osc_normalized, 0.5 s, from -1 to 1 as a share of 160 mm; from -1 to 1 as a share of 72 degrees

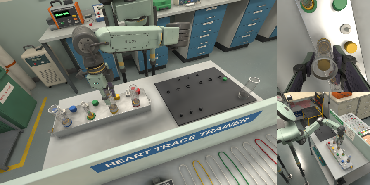R 648 -246 138, 0 0 -100, -94 33 0, 34. Base. Camera 1040 -175 521, -69 11 -71, 26 96 -11

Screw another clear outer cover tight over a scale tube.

[0.000, -0.002, -0.001, 0.000, -0.002, -0.817, 0.52, 0.000, 0.000, 0.000]
